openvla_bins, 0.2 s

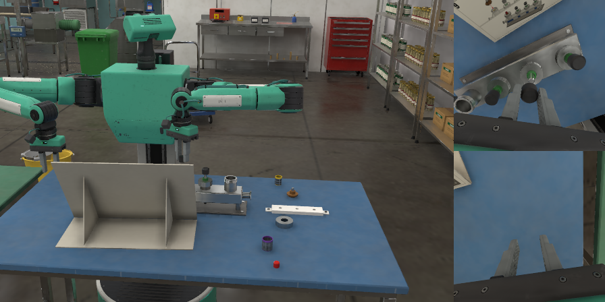R -627 64 1720, -1 94 34, -100 -4 7, 33. L -155 22 1688, -1 94 34, -77 -23 60, 25. Base. Camera 1634, 2 -94 -34

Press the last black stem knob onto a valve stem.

128 128 128 128 128 128 76 127 129 129 128 128 127 23 128 128 128
